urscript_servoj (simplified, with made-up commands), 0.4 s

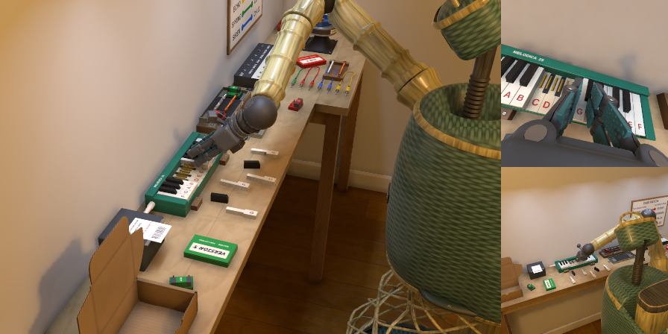R joints 123 28 62 124 60 72 106, 718 -5 75, 73 -3 -68, -4 -100 0, 18. Torso joints 472. Camera 240 1367 973, 20 -82 -54, -97 -25 3
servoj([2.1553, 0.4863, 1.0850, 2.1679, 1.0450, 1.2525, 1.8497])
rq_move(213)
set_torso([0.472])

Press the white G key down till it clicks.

servoj([2.1564, 0.4868, 1.0856, 2.1677, 1.0465, 1.2523, 1.8483])
rq_move(179)
